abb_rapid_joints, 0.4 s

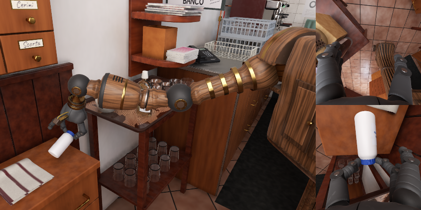R joints 59 14 40 -4 -83 21, 774 -451 104, 24 -25 -94, 81 -49 33, 28, tips 0 -24 144, 23 78 145, 0 21 146, -23 78 145. L joints -13 140 122 -51 54 -65, 436 370 294, 0 0 -100, 0 -100 0, 126, tips 0 76 145, 23 -74 147, 0 -74 147, -23 -74 147. Torso joints 719. Camera 629 377 603, -21 -88 -42, -98 21 6
T_ROB_R: MoveAbsJ [58.6,14.3,40.4,-3.8,-83.1,20.8], vmax, fine, tool0;
T_ROB_R: g_MoveTo 28.1;
T_ROB_R: Set_thumb [0.0,-24.4,144.2];
T_ROB_R: Set_index [23.0,78.2,145.3];
T_ROB_R: Set_middle [0.0,21.4,146.0];
T_ROB_R: Set_ring [-23.0,77.5,145.0];
T_ROB_L: MoveAbsJ [-13.0,139.6,121.7,-50.9,54.5,-65.4], vmax, fine, tool0;
T_ROB_L: g_MoveTo 126.1;
T_ROB_L: Set_thumb [0.0,75.8,144.9];
T_ROB_L: Set_index [23.0,-74.1,146.5];
T_ROB_L: Set_middle [0.0,-74.1,146.5];
T_ROB_L: Set_ring [-23.0,-74.1,146.5];
Set_torso [718.9];

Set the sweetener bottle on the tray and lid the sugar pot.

T_ROB_R: MoveAbsJ [60.3,6.8,38.9,-31.9,-86.9,13.7], vmax, fine, tool0;
T_ROB_R: g_MoveTo 13.2;
T_ROB_R: Set_thumb [0.0,5.2,130.8];
T_ROB_R: Set_index [23.0,78.0,145.4];
T_ROB_R: Set_middle [0.0,-21.0,120.6];
T_ROB_R: Set_ring [-23.0,78.1,145.2];
T_ROB_L: MoveAbsJ [-12.9,139.6,121.7,-50.9,54.5,-65.4], vmax, fine, tool0;
